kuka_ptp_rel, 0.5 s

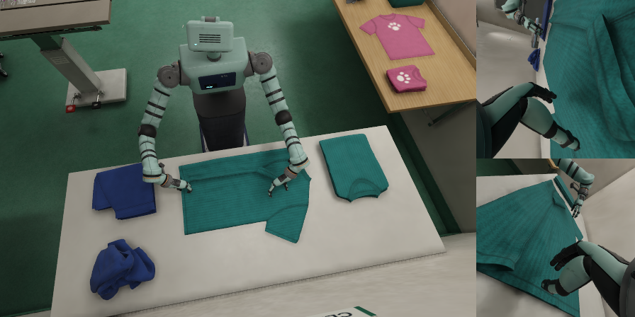R joints 53 44 -11 77 108 -100 -28, 617 -255 62, 18 0 -98, 26 96 5, 28, tips 12 19 104, 18 60 106, 3 60 105. L joints 60 25 2 63 83 -89 -58, 708 209 54, 50 0 -86, -15 99 -8, 80, tips 13 7 104, 18 -86 105, 3 -86 105. Torso joints 177. Base. Camera 930 -35 1147, -37 6 -93, 18 98 0

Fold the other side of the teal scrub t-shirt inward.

R: PTP_REL {A1 0.73, A2 -0.60, A3 -0.22, A4 -1.89, A5 -0.30, A6 0.03, A7 -0.94}
R: GRIP(28.4)
L: PTP_REL {A1 0.88, A2 -0.24, A3 0.00, A4 -2.30, A5 -0.27, A6 0.70, A7 -1.33}
SET_base({forward 40.9, left 0.2, turn_left -0.10})
